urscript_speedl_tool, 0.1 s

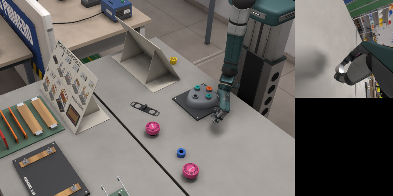R 319 1193 1227, -45 89 -7, 12 -2 -99, 12, tips 15 28 124, 15 65 126, 6 45 63. Base. Camera 1269, 0 66 75, 100 0 0

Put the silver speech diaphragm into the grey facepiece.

speedl(in_tool([-0.080, -0.215, 0.001, 0.15, 0.00, 0.31]), a=5)
rq_move(255)
set_thumb([0.000, 0.000, 0.000])
set_index([0.000, 0.000, 0.000])
set_middle([0.000, 0.000, 0.000])
set_base([0.000, 0.000, 0.00])
